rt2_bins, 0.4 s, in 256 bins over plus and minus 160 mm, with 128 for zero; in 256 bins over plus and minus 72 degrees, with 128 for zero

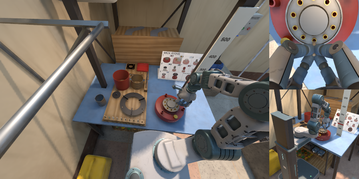R 401 -131 172, 0 1 -100, 41 -91 -1, 3, tips 0 -11 157, 11 0 158, 0 11 157, -11 0 157. Base. Head 7 53. Camera 14 172 793, 60 7 -79, 12 -99 0

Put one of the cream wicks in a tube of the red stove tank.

0 128 128 126 128 128 128 255 128 128 128 128 128 128 128 128 128 128 128 128 128 128 128 128 128
